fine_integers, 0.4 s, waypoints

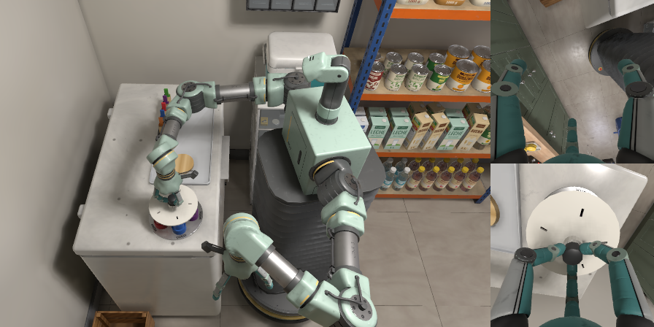R 523 -22 125, -1 0 -100, 45 89 0, 25, tips 0 -20 145, 18 10 144, -18 10 144. L 359 362 289, 0 0 -100, 0 -100 0, 142, tips 0 82 147, 71 -41 147, -71 -41 147. Base. Camera 455 731 1275, -15 -59 -79, -98 21 3
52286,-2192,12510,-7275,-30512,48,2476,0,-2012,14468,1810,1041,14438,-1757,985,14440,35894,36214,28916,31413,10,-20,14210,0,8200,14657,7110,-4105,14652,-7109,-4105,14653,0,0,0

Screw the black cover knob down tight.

52299,-2188,12440,-11411,-29208,79,1091,0,644,12906,-1385,-773,12048,1421,-903,12053,35928,36220,28893,31420,5,-4,14210,0,8202,14656,7110,-4105,14652,-7109,-4105,14652,9,5,1
